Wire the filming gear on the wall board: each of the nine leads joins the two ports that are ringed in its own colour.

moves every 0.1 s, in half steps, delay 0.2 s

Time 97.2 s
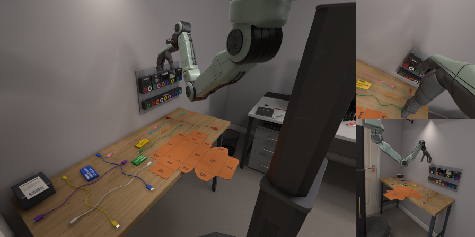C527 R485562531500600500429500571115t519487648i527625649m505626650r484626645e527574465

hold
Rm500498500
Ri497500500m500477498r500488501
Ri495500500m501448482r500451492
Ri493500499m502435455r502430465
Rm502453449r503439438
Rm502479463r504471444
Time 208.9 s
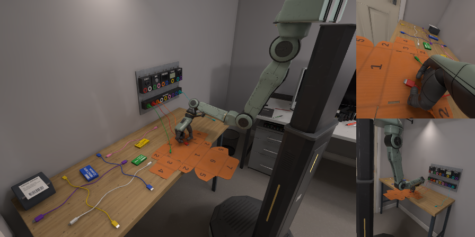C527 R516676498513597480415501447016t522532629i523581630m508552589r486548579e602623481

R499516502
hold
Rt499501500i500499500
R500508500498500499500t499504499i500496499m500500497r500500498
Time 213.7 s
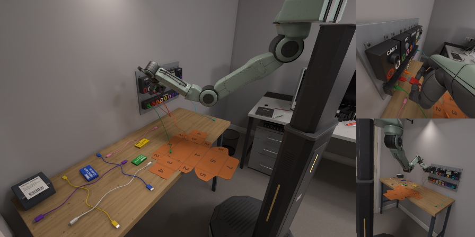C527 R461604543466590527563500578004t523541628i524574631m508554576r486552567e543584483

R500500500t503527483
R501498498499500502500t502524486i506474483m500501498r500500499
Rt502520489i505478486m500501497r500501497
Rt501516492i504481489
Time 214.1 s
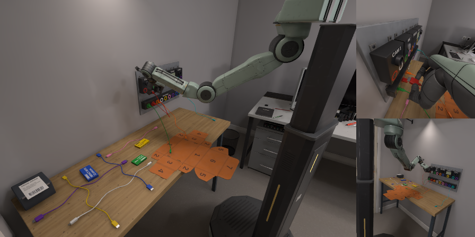C527 R460604544466590528564500577004t523541628i524574631m508554576r486552567e542582484

Rt500513494i503484491r500501499
Rm500500501r500500501e497510500
R502498501e494518500
Re493520502
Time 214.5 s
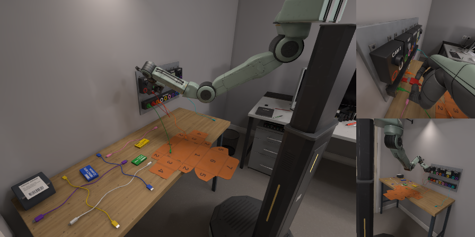C527 R460605544466590527564501577005t523540628i524574631m508555573r486553566e542583484

Re492520501
Re492520501
Re492518501
R500500500e494516500
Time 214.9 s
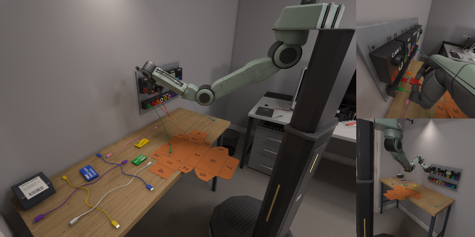C527 R460605544466590527564501577005t522540628i524574631m508555574r486553566e540588484

Re496512499
R500500500
hold
hold
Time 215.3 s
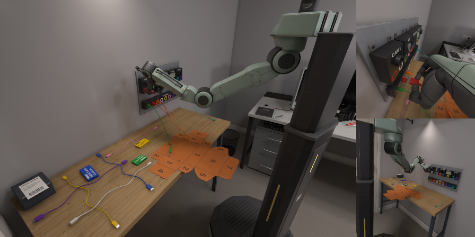C527 R460604544466590527564501577005t522540628i524574631m508555574r486553566e539590485

Rm500499501r500499501
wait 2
R492498506498500496500
R478496516492498491500
R470496522489498488500t502514493i504484490
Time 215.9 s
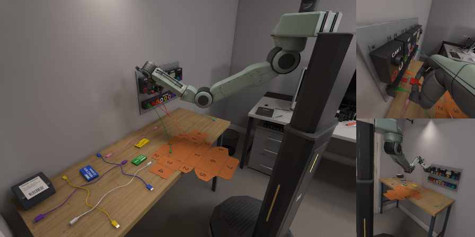C527 R460605544466590527564501577005t522540628i524574631m508554575r486552567e538589485

R470496522491498486500t502515493i504483490
R476496516494498492500t502518491i504480488
R485496511t503521489i502478485
R491498508t503523488i502476484
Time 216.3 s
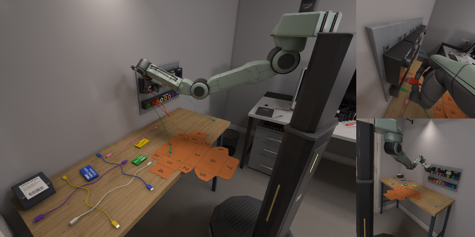C527 R454604548475595521563500578004t523540628i527573631m508554575r486552567e532573489

R491498508500500500500t503519490i504480487m500501499r500501499
R495500506t503515493i503483490
R498498506t503513494i502485491
R497500503t503514494
